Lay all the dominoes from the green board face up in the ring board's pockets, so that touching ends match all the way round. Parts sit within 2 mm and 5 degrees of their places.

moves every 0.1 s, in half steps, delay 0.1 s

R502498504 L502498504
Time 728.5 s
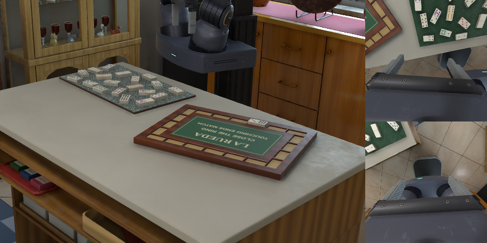C522 R457596866500600500454500589110e471536943 L502613746500600500454500589110e541543814

B499502498
B496508492
B492516483
B488523474
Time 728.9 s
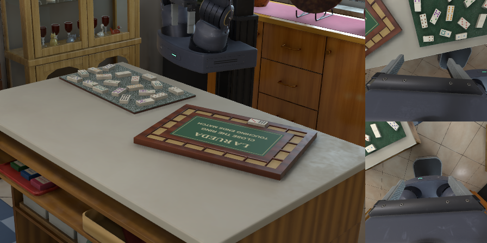C522 R458596866500600500456500590110e473536943 L501613746500600500456500590110e541543813

B484531465
B481538458
R502500499 B478545452
B476551445
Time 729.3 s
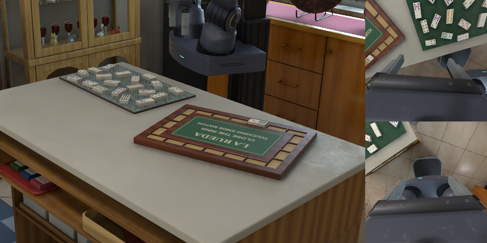C522 R469596863500600500468500595110e494536937 L497613739500600500468500595110e544542799

B474555440
B473560436
B471563433
B470565429
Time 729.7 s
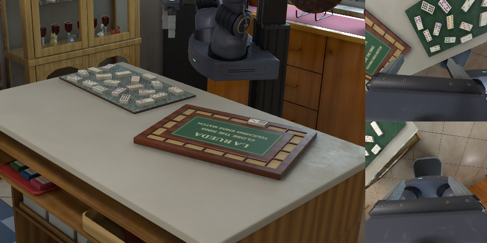C522 R483596857500600500486500599110e522536924 L487613729500600500486500599110e546543780

B470565429
B470566429
B471564432
B471562433
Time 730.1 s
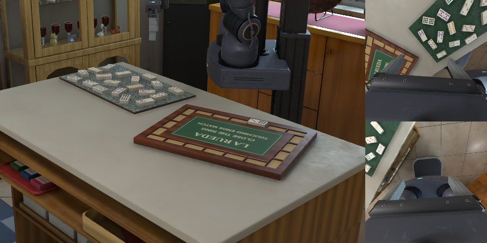C522 R497596847500600500504500600110e544536910 L478613721500600500504500600110e544543764

B473559436
B474555441
B477549446
B479544452
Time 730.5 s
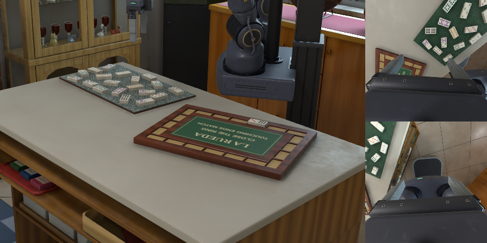C522 R507596836500600500522500598110e566536889 L466613716500600500522500598110e539543745

B482537460
L501498502 B485529469
B489521477
B493514484
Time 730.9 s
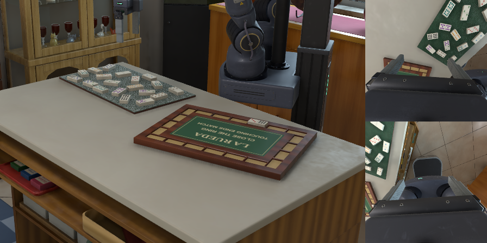C522 R513596829500600500533500595110e578536873 L459613713500600500533500595110e534543733

hold
hold
hold
hold
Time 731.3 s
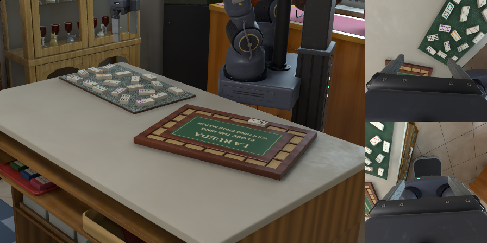C522 R514596828500600500534500594110e581536869 L457613714500600500535500594110e532543731

hold
hold
hold
L497502508500502500460
L490508516500502500460
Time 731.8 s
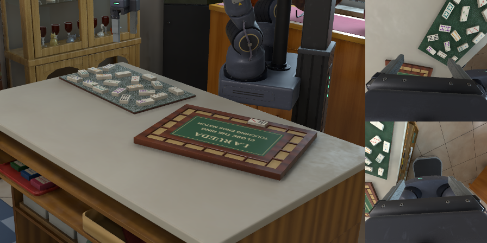C522 R514596828500600500534500594110e580536869 L457613713500600500534500594110e532543731

L479518529500504500460
L471528540500506500500
L458540553500508500460
L447546563500510500460
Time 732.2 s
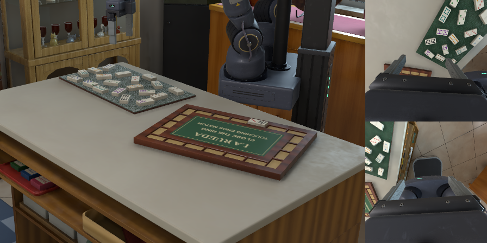C522 R514596828500600500534500594110e580536869 L452617719501600500537500593093e528544731

L439552574500512500460
L437556579499514503473
L436560580499514503500
L434560581501512502500
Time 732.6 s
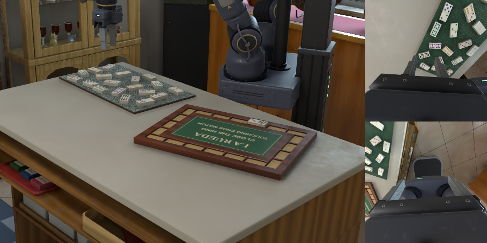C522 R514596828500600500534500594110e580536869 L440628733501600500545500589037e515549733

L433558580501512502500
L434558581500514500500
L435556579500512500500
L435558579501512502500
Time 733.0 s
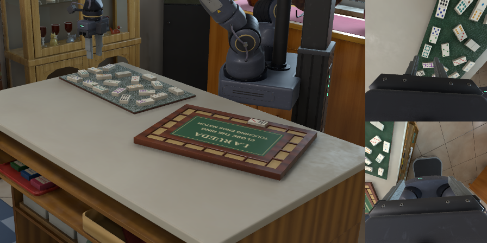C522 R514596828500600500534500594110e580536869 L425641750501600500553500585037e499559740

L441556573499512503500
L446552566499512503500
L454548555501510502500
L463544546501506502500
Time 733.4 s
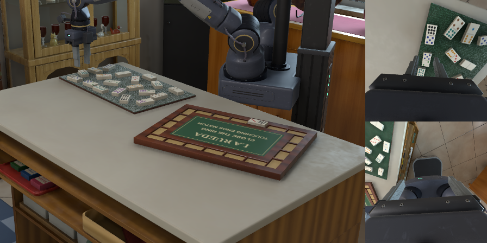C522 R514596828500600500534500594110e581536869 L412653765501600500560500580037e485572749

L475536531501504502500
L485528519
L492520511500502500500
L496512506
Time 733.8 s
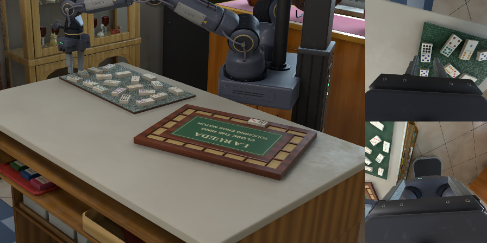C522 R514596828500600500534500594110e581536869 L405662773501600500563500577037e478583755

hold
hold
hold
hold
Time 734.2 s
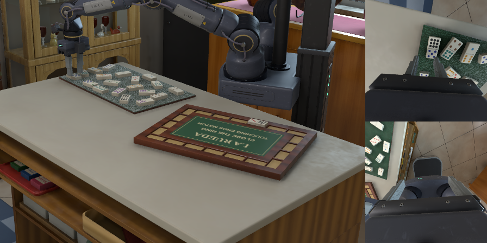C522 R514596828500600500534500594110e581536869 L405664773501600500564500577037e478584756

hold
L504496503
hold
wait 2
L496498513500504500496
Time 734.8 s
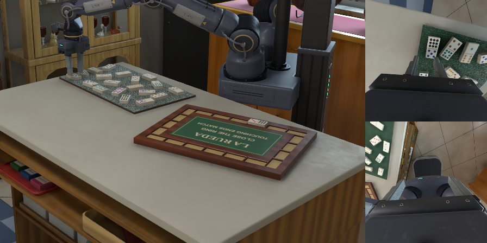C522 R514596828500600500534500594110e581536869 L405663773501600500564500577037e478584756

L490498528500506500500
L487498536500508500500
L486498534499506503500
L490500525499504503500
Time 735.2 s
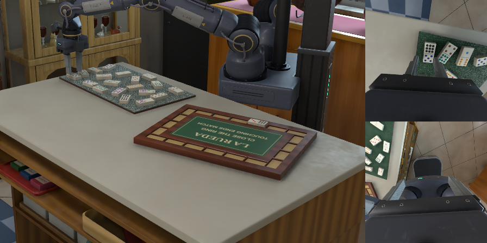C522 R514596828500600500534500594110e581536869 L403663778501600500566499575037e477587759

L494498514500502500500
hold
L501498502
hold
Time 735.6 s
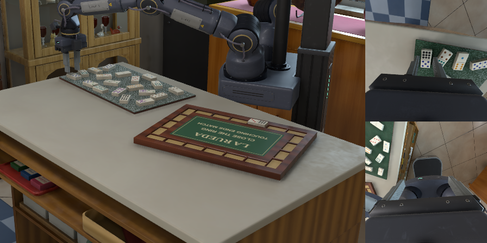C522 R514596828500600500534500594110e581536869 L401663781501600500568500573033e475591762

hold
L503512501500502500500
L503522501
L503524501
L503516501
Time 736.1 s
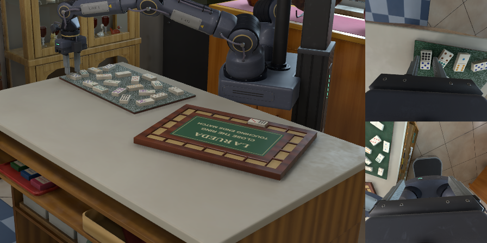C522 R514596828500600500534500594110e581536869 L401667782501600500569499573033e475592763

L503508501
hold
hold
L503498501501500502482
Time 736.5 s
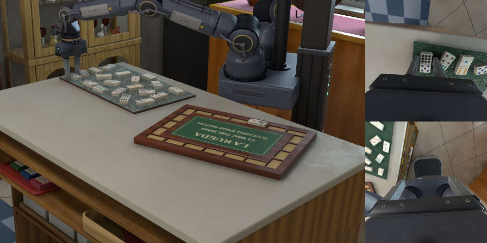C522 R514596828500600500534500594110e581536869 L401669782501600500569500573033e475593763

hold
hold
hold
L502498499
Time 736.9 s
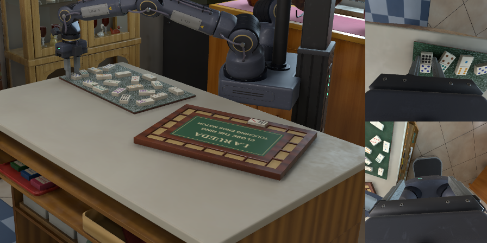C522 R514596828500600500534500594110e581536869 L401669782500600500568500573027e475592762

hold
hold
hold
L503478501
L504458500
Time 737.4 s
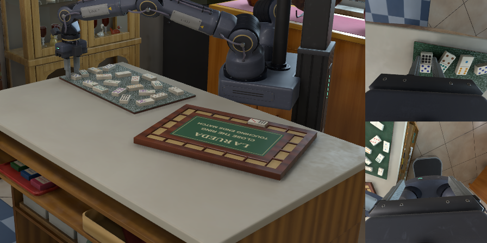C522 R514596828500600500534500594110e581536869 L401669781500600500569500573027e475592762

L513454495
L525466487
L540474473499498498500
L557482462
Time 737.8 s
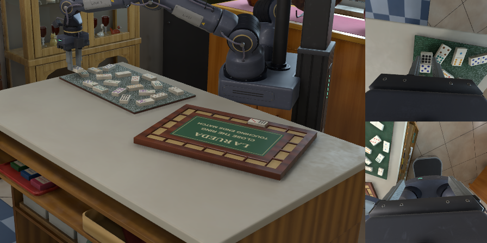C522 R514596828500600500534500594110e581536869 L404661780500600500568500573027e477586760

L579488448500496500500
L595492440500496500500
L608494431500496500500
L615498427500496500500
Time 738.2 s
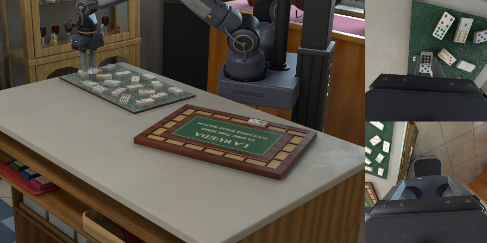C522 R514596828500600500534500594110e581536869 L424659766500600500566500575027e491565746

L618498423499494498500
L620498423499494498500e581446447
L617498426501496497500
L619498425501496497500
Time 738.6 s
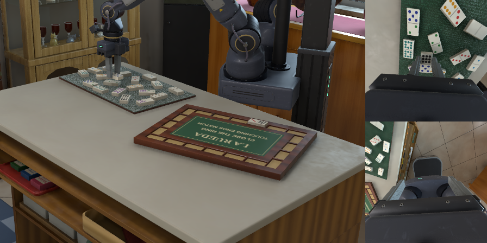C522 R514596828500600500534500594110e580536869 L445659752499600500563500577027e504555738

L617498426499496498500
L618498423499496498500
L616498424500494500500
L618498423500494500500
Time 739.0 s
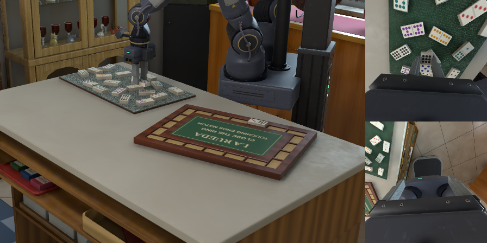C522 R514596828500600500534500594110e580536869 L469659737500600500561500579027e523546731

L620498423499496498500
L618498423499496498500
L615498425499496498500
L617498426500494500500
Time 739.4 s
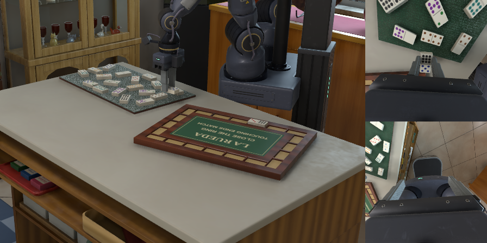C522 R514596828500600500534500594110e580536869 L494659720500600500558500581027e541540732

L618498423500494500500
L615498425499496498500
L616498424499496498500
L618500423499496498500
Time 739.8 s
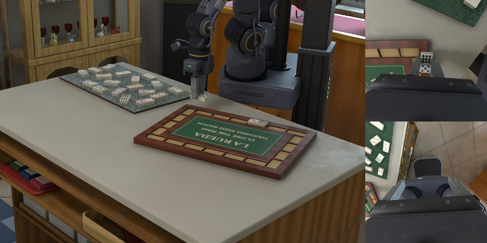C522 R514596828500600500534500594110e580536869 L518658705500600501555500583027e552538737

L619500421499494498500
L615498423
L617498422499496498500
L615500423499496498500
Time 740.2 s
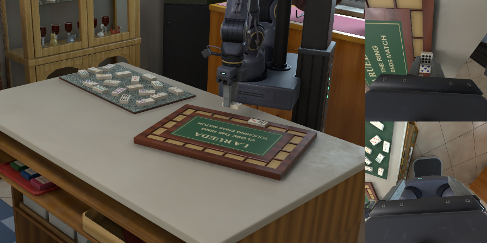C522 R514596828500600500534500594110e580536869 L543658689500600501552499585027e551538737

L619500421497496499500
L615500423497496499500
L606500430500496500500e465554410
L598502436500496500500e489554413
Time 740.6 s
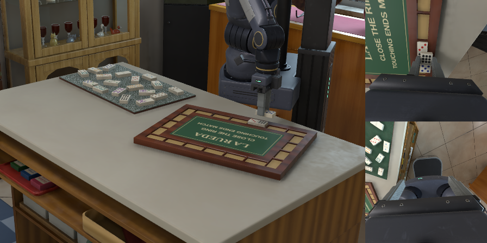C522 R514596828500600500534500594110e580536869 L567659673500600500549500587027e536545723

L583504448e501550428
L565506460
L548506471497498499500
L533508481
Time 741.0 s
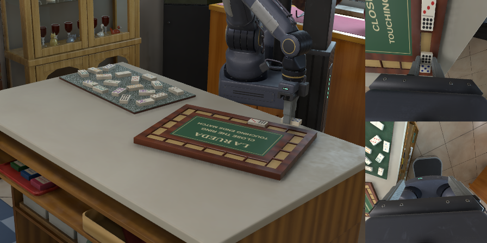C522 R514596828500600500534500594110e580536869 L583660662500600500547500588027e536556707

L518506491
L511504495
hold
hold
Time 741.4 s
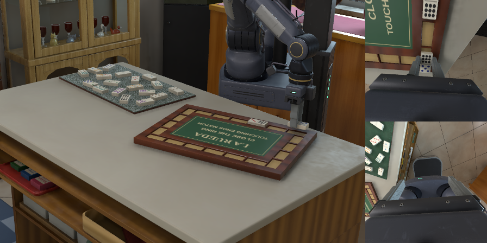C522 R514596828500600500534500594110e580536869 L587661660500600500547500588027e537559703

hold
hold
hold
L499498503
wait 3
L499508503
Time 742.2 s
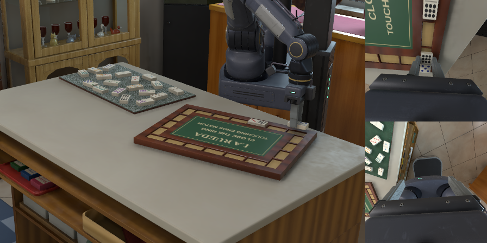C522 R514596828500600500534500594110e580536869 L587661660500600500547500588027e537559703

L496516502
L498518501
L501514502
L501512502
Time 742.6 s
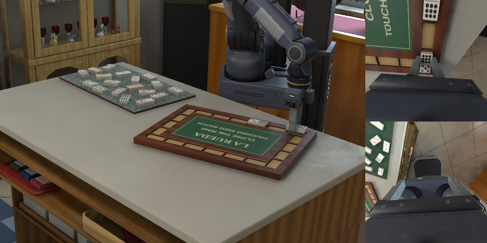C522 R514596828500600500534500594110e580536869 L586664660500600500547500588027e537560702

L501510502
L501508502
L501506502
hold
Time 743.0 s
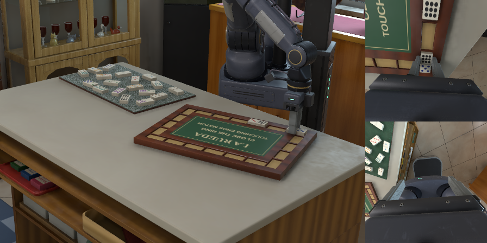C522 R514596828500600500534500594110e580536869 L586667660500600500547500588027e537562700

hold
L501500502500500500510
hold
hold
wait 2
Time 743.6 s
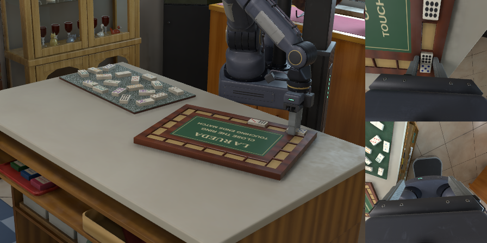C522 R514596828500600500534500594110e580536869 L586667660500600500547500589036e537562700

hold
L501484502
L499470503
L493466508
L485472519
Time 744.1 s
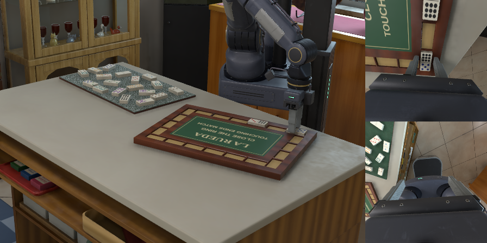C522 R514596828500600500534500594110e580536869 L586664660500600500547500588037e537560702

L472478533500502500500
L459482548500504500500
L444488565500506500500
L430494579500506500500
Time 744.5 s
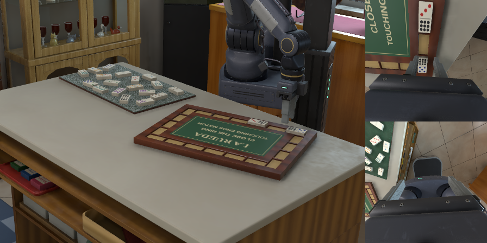C522 R514596828500600500534500594110e580536869 L580659666500600500548500588037e536553711

L421496588501506502500
L416498595503508501500
L412498599502508499500
L413498597500508500500e580466585
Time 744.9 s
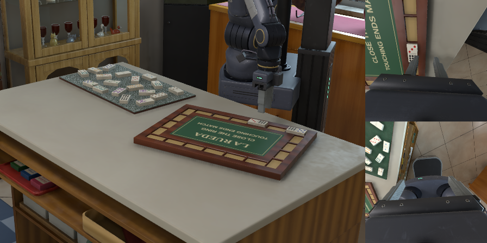C522 R514596828500600500534500594110e580536869 L564659684500600500552500585037e543540731

L416498595500508500500e563480569
L414500596500508500500e547488557
L413500597501506502500
L415498598503506501500
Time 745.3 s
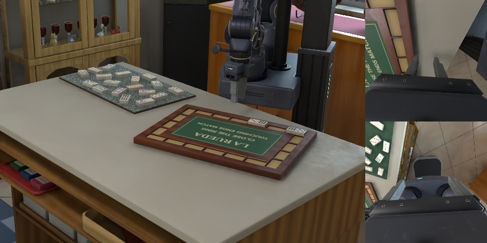C522 R514596828500600500534500594110e580536869 L545659704501600499558500582037e558535747

L414498599503508501500
L413498597501508502500
L413500597503506501500
L412500599503506501500
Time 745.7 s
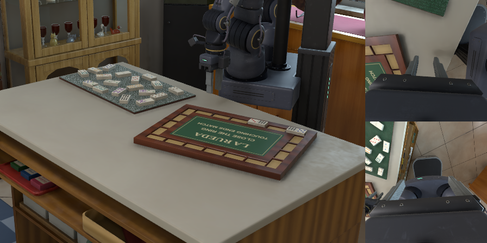C522 R514596828500600500534500594110e580536869 L526658724500600499562501578037e562535750

L411500598503506501500
L410500600503508501500
L412500599503508501500
L410500600503506501500
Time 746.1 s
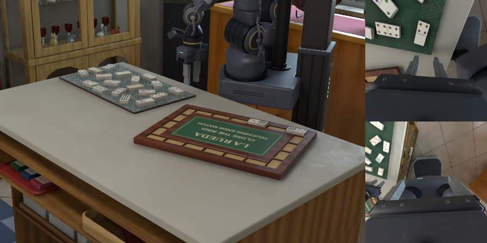C522 R514596828500600500534500594110e580536869 L508658744501600499567501575037e554537740

L411500598503506501500
L413500597503506501500e373556451
L419502591503506501500
L428506582503506501500
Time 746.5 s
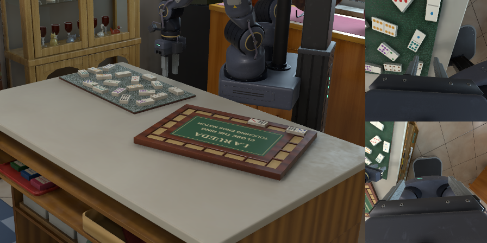C522 R514596828500600500534500594110e580536869 L487658767500600499571500570037e523549725

L441510569501506502500
L452514556
L467514537500502500500
L478514527500502500500
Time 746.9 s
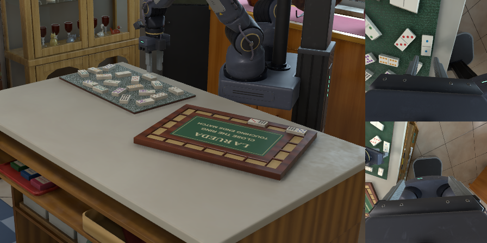C522 R514596828500600500534500594110e580536869 L475661780500600500573500568037e508557728

L488512515
L496510509
hold
hold
